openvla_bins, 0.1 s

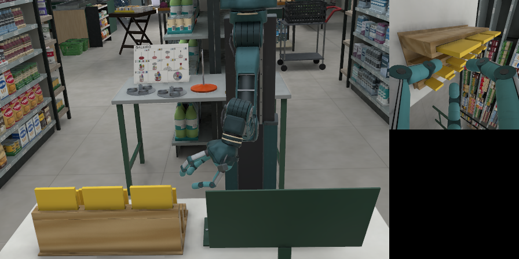R -12 138 1226, -77 58 27, -53 -81 24, 43, tips 0 -30 153, 26 15 153, -26 15 153. Base. Camera 1696, -5 -93 -37

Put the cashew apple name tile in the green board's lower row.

126 126 126 128 128 128 76 128 128 128 128 128 128 128 128 128 128 128 128
